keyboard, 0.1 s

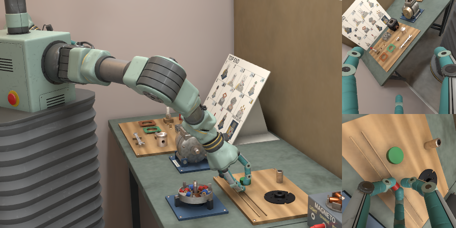R 179 635 1449, 50 85 13, 64 -26 -72, 12, tips 0 -16 146, 11 6 145, -11 8 146. L -411 361 2030, 73 66 -16, -21 0 -98, 142, tips 0 82 147, 71 -41 147, -71 -41 147. Base. Camera 669, -1 28 96, 100 4 0

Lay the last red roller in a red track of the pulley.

R> a2 r15 s2 i1 e3 j1 x12
